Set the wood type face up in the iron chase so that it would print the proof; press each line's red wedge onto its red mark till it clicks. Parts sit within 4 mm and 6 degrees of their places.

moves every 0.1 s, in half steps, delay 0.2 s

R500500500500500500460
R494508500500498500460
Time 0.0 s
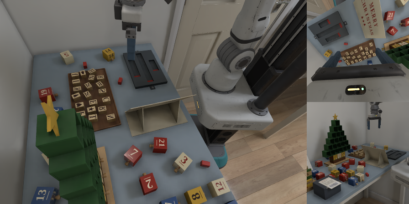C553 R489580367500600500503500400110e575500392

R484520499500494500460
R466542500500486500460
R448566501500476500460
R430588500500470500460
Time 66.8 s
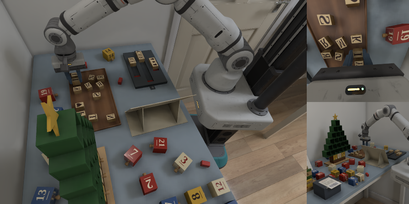C553 R428641383500600500406500467029e511539390

R564462540
R587476553
R603488564
R610496568
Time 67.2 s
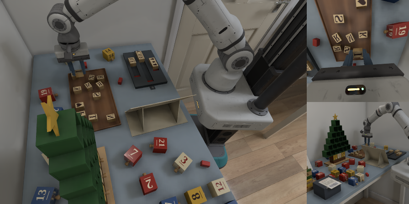C553 R437632389500600500406500467029e521528394

R612500570500502498500
R614500570
R614498568
R614500568
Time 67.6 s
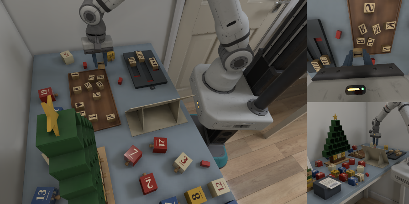C553 R459631402500600500405500467029e535516400

R612504568
R608512568
R599520562
R587526553502502500500
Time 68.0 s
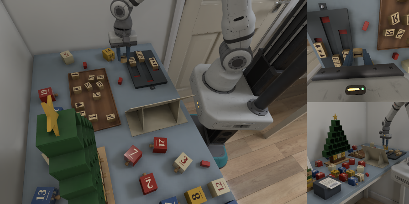C553 R482632416500600500405500468029e549508405

R564522540
R541516526
R519508511500500498500
hold
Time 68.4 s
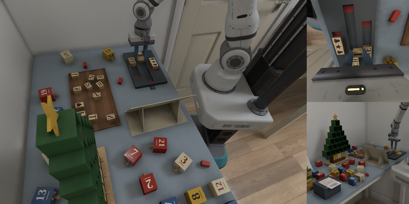C553 R498636426499600500405499468029e555506408

R500500500
hold
hold
R500510500
R500522500
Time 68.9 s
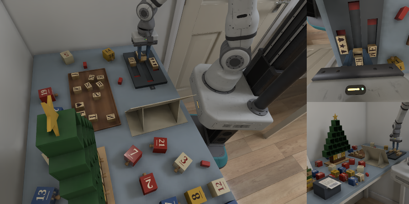C553 R499637426500600500405500468029e555506409

R500528500
R500526500
R500520498
R500518500
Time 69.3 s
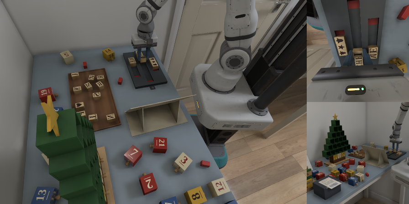C553 R499641426500600500405500468029e551508410

R498512502
R500508506
R500504504
R500502502
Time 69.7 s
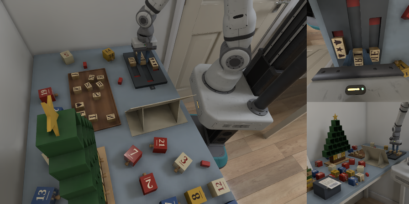C553 R499645427500600500405500468029e549509411

hold
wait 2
R500498500500500500510
R500498500500500500507
hold
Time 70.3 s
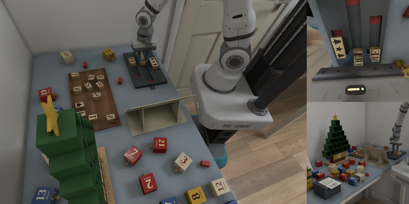C553 R499645427500600500405500468029e548509411

R500500500
R500496500
R500488500
R498474498
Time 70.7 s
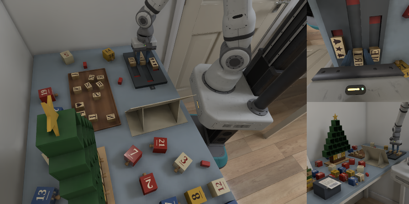C553 R499645427500600500405500468036e548509411

R494462492
R483456477
R468458456
R448470433500502500500
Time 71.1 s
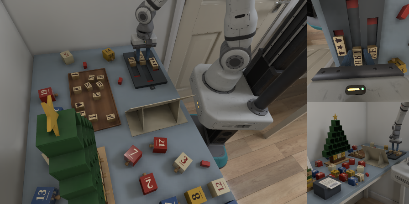C553 R497638425500600500405500468036e553507408

R433484412
R425494400500502500503
R422498393498502500500
R422500393498504500500
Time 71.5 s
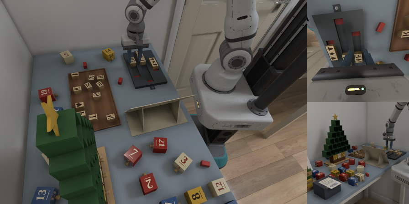C553 R485634409500600501405500469036e549508401

R420502393
R420504393500502502500
R422508393500502502500
R425516400
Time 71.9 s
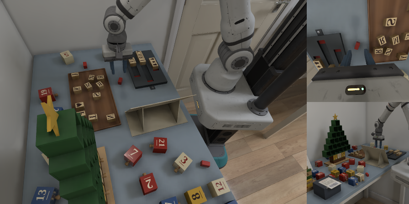C553 R469634388500600501404501471039e538514393

R431524410498502500500
R446524429
R463520452
R479512475
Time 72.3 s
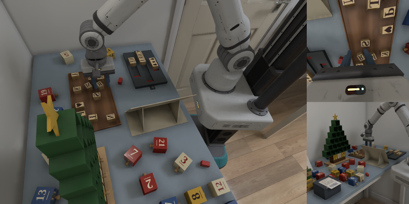C553 R457637371501600501404501473039e530521385

R493506490
hold
hold
hold
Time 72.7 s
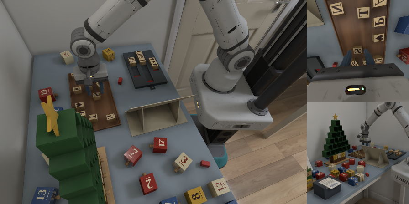C553 R453639366500600500404500473039e525525382

R500510502
R500520502
R500528500500502500500
R500524500
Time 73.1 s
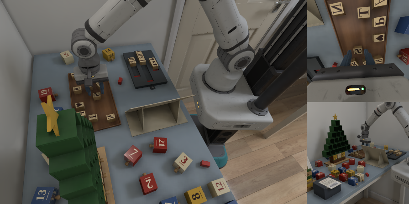C553 R453641366500600500404500473039e524526382

R500518500
R500510500500500500461
R500504500
hold
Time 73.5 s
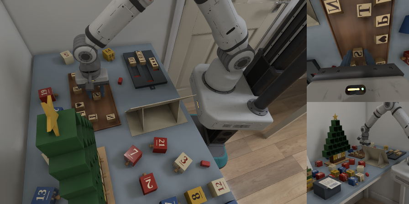C553 R453645366500600500404500473036e523528381

hold
hold
R500492500
R500480500
R500462500
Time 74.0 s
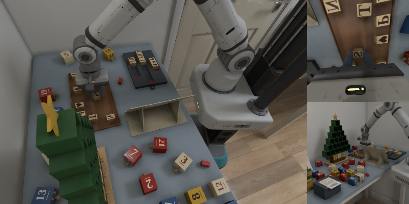C553 R453645366500600500404500473029e523527381

R504450504
R515446519500498500500
R532450536
R553462561500498500500
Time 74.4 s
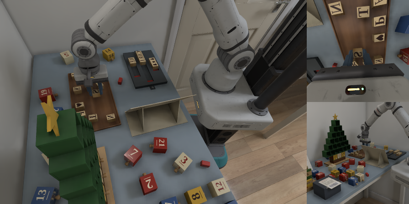C553 R453637367500600500404500473029e527523383

R572478582
R583492597500498500500
R586496601
R588498601502496498500
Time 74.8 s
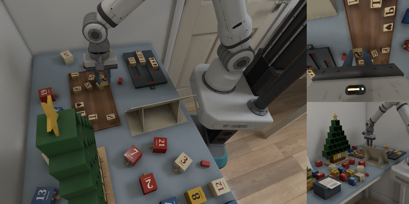C553 R465631380500600500404500472029e539514391

R590500601
R588506603500496500500
R586512601
R581520593
